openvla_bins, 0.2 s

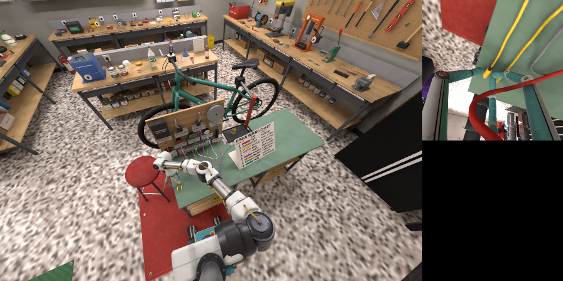R -266 374 1146, 24 86 46, 94 -32 10, 16, tips 0 -29 199, 6 3 200, -6 3 199. Base. Camera 1165, 0 -59 -80

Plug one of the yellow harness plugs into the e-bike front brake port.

128 129 131 128 128 128 22 128 128 128 128 128 128 128 128 128 128 128 128
